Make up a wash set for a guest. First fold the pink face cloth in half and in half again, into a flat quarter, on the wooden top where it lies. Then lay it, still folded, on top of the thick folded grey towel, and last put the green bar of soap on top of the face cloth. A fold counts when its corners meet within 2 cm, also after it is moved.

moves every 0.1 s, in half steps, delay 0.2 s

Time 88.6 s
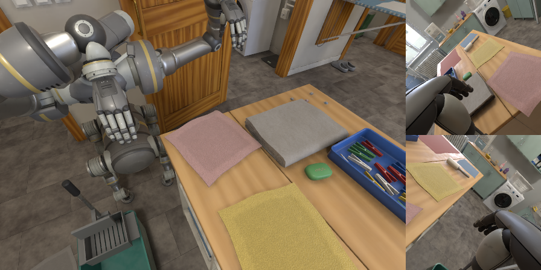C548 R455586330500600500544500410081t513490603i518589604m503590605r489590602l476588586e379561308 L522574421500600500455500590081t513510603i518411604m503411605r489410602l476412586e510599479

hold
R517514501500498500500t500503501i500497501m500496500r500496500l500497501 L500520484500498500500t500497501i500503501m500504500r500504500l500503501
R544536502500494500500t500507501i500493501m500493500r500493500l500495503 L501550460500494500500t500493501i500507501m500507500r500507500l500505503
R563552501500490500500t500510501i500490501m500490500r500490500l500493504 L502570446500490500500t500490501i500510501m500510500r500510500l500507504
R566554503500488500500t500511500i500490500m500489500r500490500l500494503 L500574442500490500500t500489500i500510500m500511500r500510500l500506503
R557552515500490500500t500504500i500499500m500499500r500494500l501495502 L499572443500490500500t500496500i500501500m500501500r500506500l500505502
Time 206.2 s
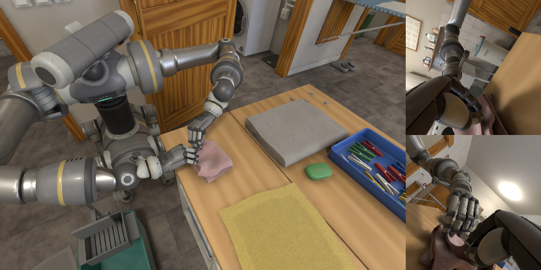C548 R492630337566568533561427530000t513533604i518544605m503545606r490540603l477541591e377596297 L495633351500588452582528550002t513468604i517454606m504453605r489453602l477451592e524600458

R498500499 L501512496
R493500499
R487500497 L501502498
R484502498
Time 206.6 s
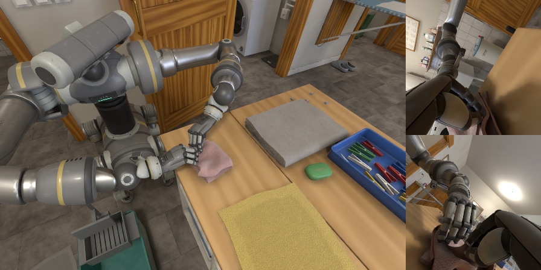C548 R491630337566568533561427530000t513533604i518544605m503545606r490540603l477541591e377596297 L496636350500588453582527550002t513468604i517454606m504453605r489453602l477451592e525600457

R483502499
R483504502502502501500
R485504503
R487506507500504500500
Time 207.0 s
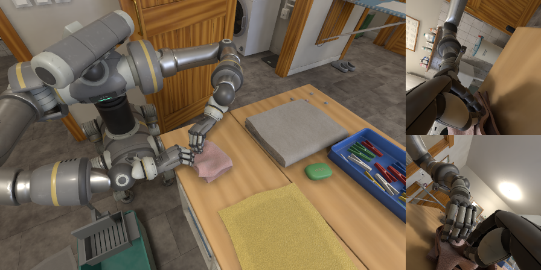C548 R488630337566568532561427530000t513533604i518544605m503545606r490540603l477541591e373597297 L496636350500588453582527550002t513468604i517454606m504453605r489453602l477451592e525600457

R488508509500504500500
hold
R499500502500502500500
hold
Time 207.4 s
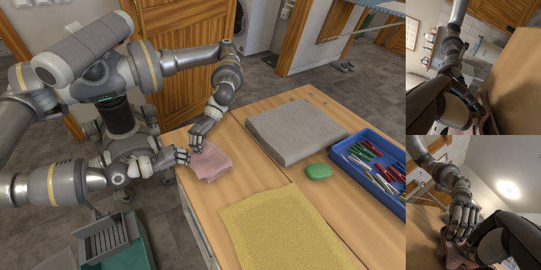C548 R485631338566568531562427528000t513533604i518544605m503545606r490540603l477541591e370601296 L496636350500588453582527550002t513468604i517454606m504453605r489453602l477451592e525600457

hold
R498502499
L500500500502500501500
L501500498512502504500
Ri499494498 L501500496521504506500
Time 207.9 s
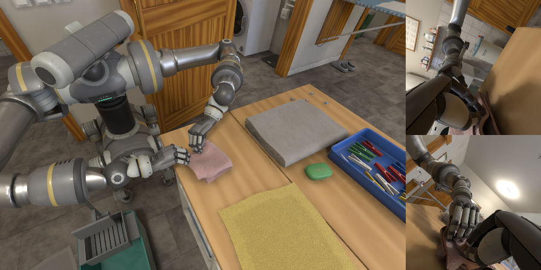C548 R485631338566568531562427528000t513533604i518544605m503545606r490540603l477541591e369602296 L496636350500588453582527550002t513468604i517454606m504453605r489453602l477451592e525600457

Rt501509497i500497499m500497498r500502500l499502501 L502500494521506509500
Rt500503499i500501500m500500499r500506500l499505500 L502500497520506510500
Rt500495501i500507500m500506500r500509500l500511500 L501500498
Rt500490501i500511500m501510500r500512500l501511500
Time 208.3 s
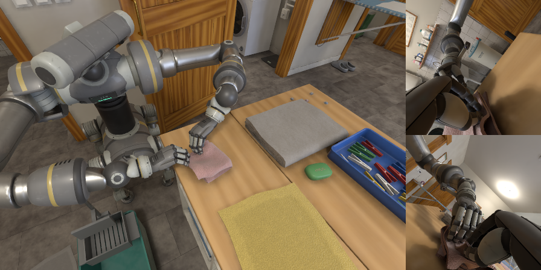C548 R485631338566568531562427528000t513533604i517545605m503546605r490541603l476542592e369602296 L496636349493593465583525551001t513467604i517454606m504454605r489453602l477451592e527600451

Rt499489501i500511500m501510500r500508499l500510500 L500500500502500501500
Rt500494500i500506500m500505500r500507500l500507500
Ri500501500r500504500l500504500 L500500500500500500500
Rr500503500l500503500 L500500500
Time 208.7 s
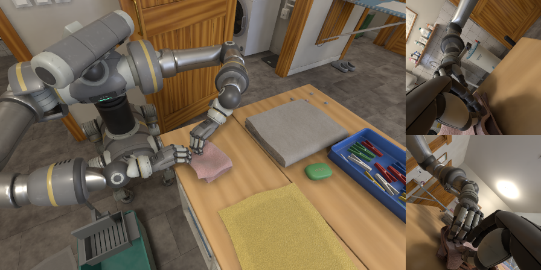C548 R485631338566568531562427528020t512523605i518556605m504556605r490553602l477555592e369602296 L496636349491595469583525551001t513468604i517454606m504454605r489453602l477451592e528600450

R498500499t500499500m500501500r500502500
R494500498t500498500i500501500m500502500r500502500l500502500
R483498492500500497500t500496500i500504500m500504500r500504500l500503500
R474496487501500496500t500498500i500502500m500501500r500502500l500502500
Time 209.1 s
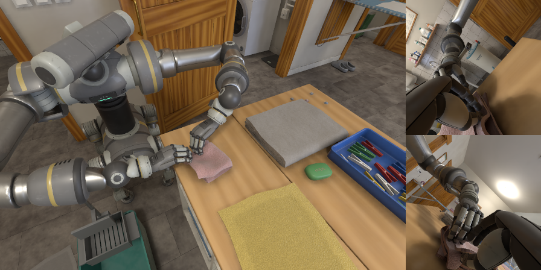C548 R485631338566568531562427528021t513522604i518556605m503557605r490557602l476559592e369602296 L496636349491594468583525551001t513467604i517454606m504454605r489453602l477451592e528600450

R461498482503500490500t500496500i500504500m500504500r500504500l500504500 L495500496
R452500477506500487500t500498500i500502500m500502500r500502500l500502500 L491500495
R449508475508500483500t500495500i500505500m500505500r500505500l501505500e445524502 L483500492
R450514479509500479500t500499500i500501500m500501500r500501500l501501500e449532506 L479500491
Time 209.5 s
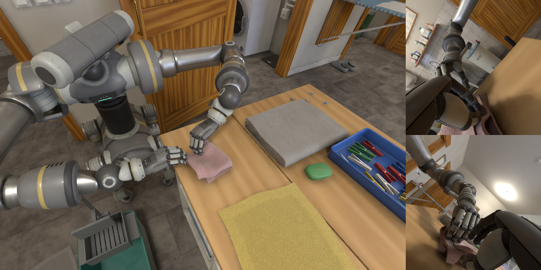C548 R478631334570564531558423526029t513519604i518560605m503560605r489561602l476562592e359604296 L495636349491594468582525551001t513468604i517454606m504454605r489453602l477451592e528600449

R458520482510500477500t500496500i500504500m500504500r500504500l500504500e458542508 L476500489
R467522487509500479500t500498500i500501500m500501500r500501500l500501500e470544509 L474500487
R481520492508500483500t500495500i500505500m500504500r500504500l500504500e483540509 L476500486
R491516495506500487500t500493500i500507500m500507500r500507500l500507500 L479500488t499501500
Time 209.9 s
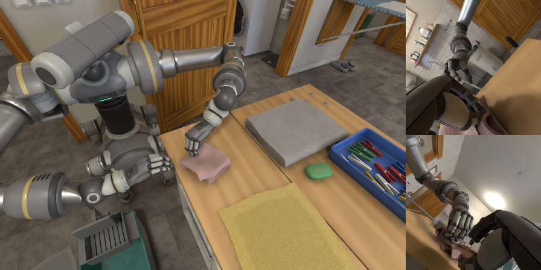C548 R468634330579550535546414521036t513515604i518564605m503564605r489564602l477566592e350613297 L491636347491595468583525551002t513468604i517454606m504454605r489453602l477451592e529600446

R497510500t500490500i500510500m500510500r500510500 L483500492
Rt500491500i500508500m500508500r500509500l500508499 L488498496
Rm500505500r500505500 L494488498
L500474500
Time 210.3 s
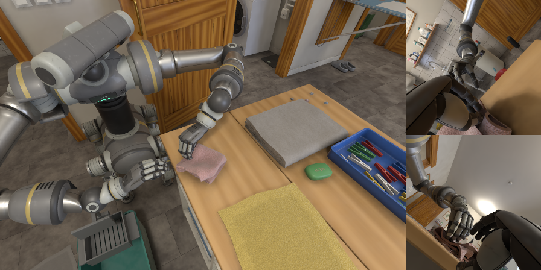C548 R467636329583543537539410518053t512507604i518572605m503572605r489573602l477573592e349617298 L487636344491594468583525551003t512469604i517454606m504454605r489453602l477451592e530599443

L509458505495498496500
L518446509489496494500t501499500
L529446515485496496500
L535458517484496498500
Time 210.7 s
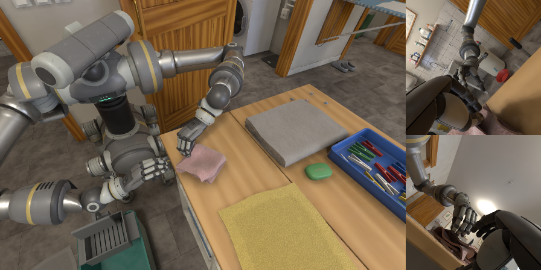C548 R467636329583543537539410518060t512503604i518575605m503576605r489576602l477578591e349617298 L488629345493594466582524551003t512469604i517454606m504454605r489453602l477451592e529598446

L524478511490498500500
hold
R498500499
hold
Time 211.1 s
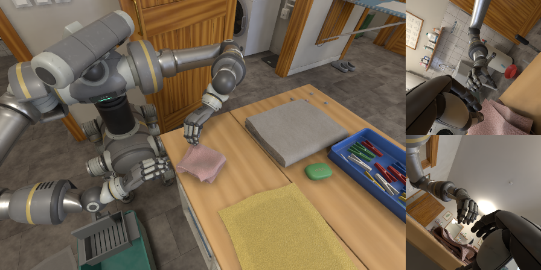C548 R467636329583543537539410518060t512503604i518575605m503576605r489576602l477578591e349617298 L493621347495590458582528550002t513468604i517454606m504454605r489453602l477451592e527598451

L500500497
R500500500 L495508481508502503500
L491520463515506507500
L493532457516506505500
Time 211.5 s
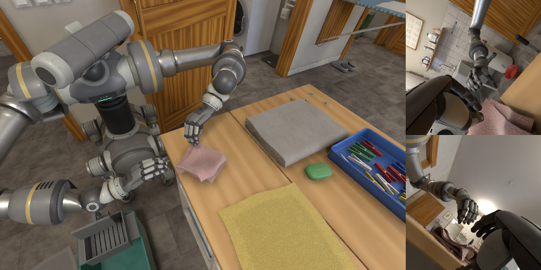C548 R466636329583543537539410518060t512503604i518575605m503576605r489576602l477578591e349617298 L492622346494591460582528550002t513468604i517454606m504454605r489453602l477451592e528598449

L497540462514504501500e513504441
L498540473514502498500e509508453
L499538482512502497500
L499526492
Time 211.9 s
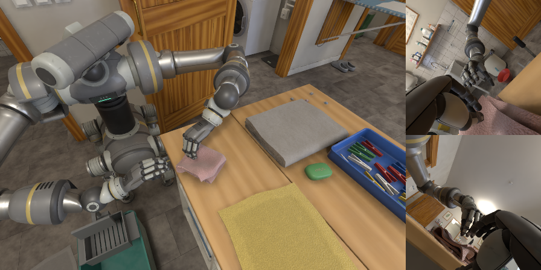C548 R467636329583543537539410518060t512503604i518575605m503576605r489576602l477578591e349617298 L491630338491595471583523551002t513468604i517454606m504454605r489453602l477451592e531598436

L500520500503500500500
L497512498
L492504497
L488500496
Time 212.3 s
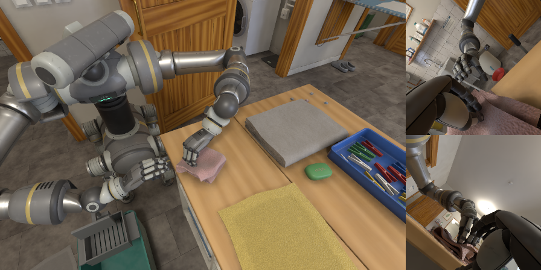C548 R467636329583543537539410518060t512503604i518575605m503576605r489576602l477578591e349617298 L491634337491596474583521551002t513468604i517454606m504454605r489453602l477451592e532599434

L485500493
L487500494
R503502500 L491498495
R514504498501498498500 L497486498t500501500
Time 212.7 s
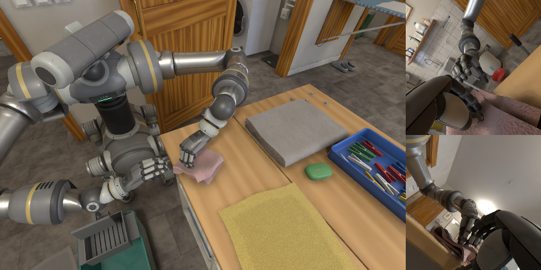C548 R467636329583543537539410518060t512503604i518575605m503576605r489576602l477578591e349617298 L488634336491596474583521551002t513468604i517454606m504454605r489453602l477451592e532598432

R525508497 L503472502497500500500
R532512498503500500500 L514456518490498500500
R534510499 L523444536482496501500
R530506498500500500500 L532446553477494497500t500499500
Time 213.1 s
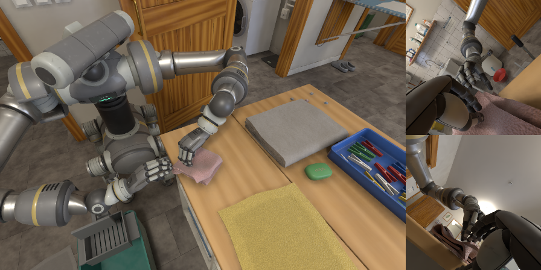C548 R471638329582542538538409517060t512503604i518575605m503576605r489576602l477578591e354618298 L489629337492595471583522551002t513469604i517454606m504454605r489453602l477451592e531597435

R521504499 L536460561478494496500
R512502501 L523478541485496496500
hold
R500500497
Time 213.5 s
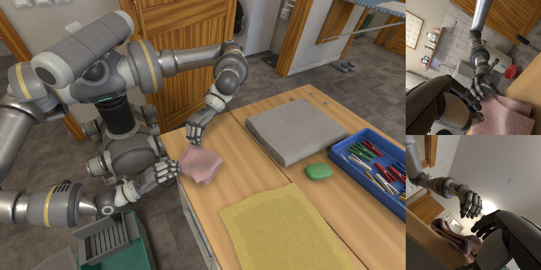C548 R476639329582542538538409517060t512503604i518575605m503576605r489576602l477578591e359620298 L496619347496590457582528550002t513468604i517454606m504454605r489453602l477451592e527598452

hold
hold
R500500500 L500500500
R504500501500502500500t500501500i500499500m500499500r500499500l500499500
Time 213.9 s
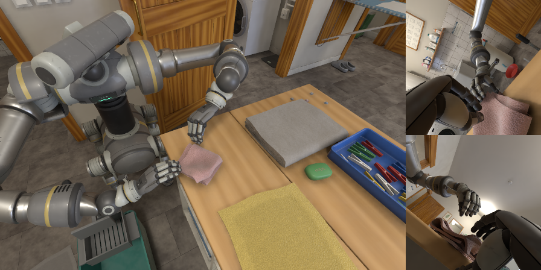C548 R476639329582542538538409517060t512503604i518575605m503576605r489576602l477578591e359620298 L496619348496590457582528550002t513468604i517454606m504454605r489453602l477451592e527598452

R515496504499506502500
R516492505499510502500t500504500i500496500m500497500r500497500l500498501
R512488504500510500500t500504500i500498500m500499500r500497500l500497501
R505484504500510500500t501509500i500495500m500498500r500494500l500494501
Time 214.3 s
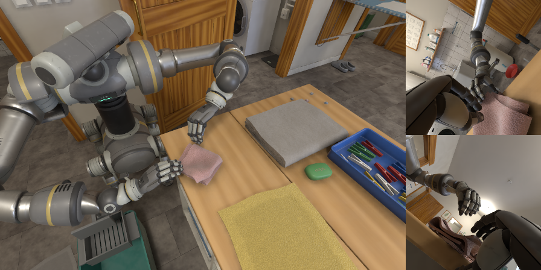C548 R479638329584543534539409516057t512504604i518574605m503574605r489575602l477577591e359622299 L496620347496590457582528550002t513468604i517454606m504454605r489453602l477451592e527598452

R500482503500510500500t500502500i500497500m500497500r500498500l500496500e487532510
R499482502500508500500t500503500i500495500m500495500r500496500l500496500e486534512
R498484499499508502500t500503500i500496500m500495500r500496500l500497500e487532513
R500486500498510503500t500504500i500495500m500495500r500495500l500495500
